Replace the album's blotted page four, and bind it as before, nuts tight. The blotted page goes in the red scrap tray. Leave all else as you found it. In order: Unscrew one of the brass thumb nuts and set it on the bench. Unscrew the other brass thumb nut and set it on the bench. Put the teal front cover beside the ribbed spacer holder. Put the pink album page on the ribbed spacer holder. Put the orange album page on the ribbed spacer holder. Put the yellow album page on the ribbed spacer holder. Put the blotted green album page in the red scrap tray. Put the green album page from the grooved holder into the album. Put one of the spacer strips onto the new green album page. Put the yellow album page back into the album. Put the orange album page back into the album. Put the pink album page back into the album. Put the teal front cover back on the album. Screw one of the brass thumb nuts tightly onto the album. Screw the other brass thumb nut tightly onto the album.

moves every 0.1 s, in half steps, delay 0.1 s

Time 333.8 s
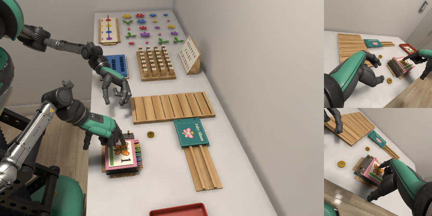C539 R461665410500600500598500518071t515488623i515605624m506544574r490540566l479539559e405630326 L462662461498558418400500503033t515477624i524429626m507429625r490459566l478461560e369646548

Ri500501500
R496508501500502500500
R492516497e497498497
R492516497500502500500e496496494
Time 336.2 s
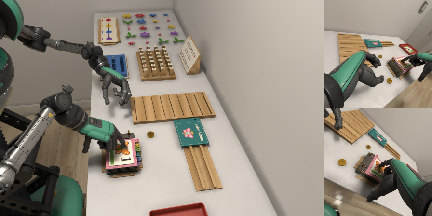C539 R460669410501600500599499516072t515488623i517606623m506544574r490540566l479539559e404630326 L462662461498558418400500503033t515477624i524429626m507429625r490459566l478461560e369646548

R501494498i499493502
R503486503i499492502
R504480506i499493501
R502484505i499502500
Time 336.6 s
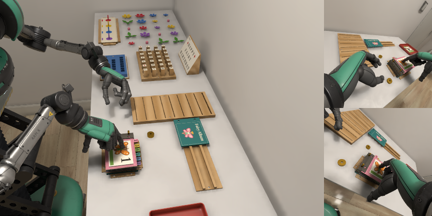C539 R460667410500600500599500516068t515488623i516599625m506544574r490540566l479539559e406630326 L462662461497558418400500503033t515477624i524429626m507429625r490459566l478461560e369646548

Ri500507499
Ri500507498
hold
R501498503i500503499
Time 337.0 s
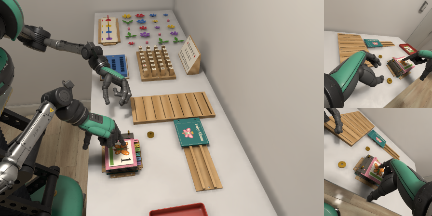C539 R460665410500600500599500516070t515488623i515603625m506544574r490540566l479539559e406630327 L462662461497558418400500503033t515477624i524429626m507429625r490459566l478461560e369646548

R510494514
R520492528
R526496539
R529502544499500497500
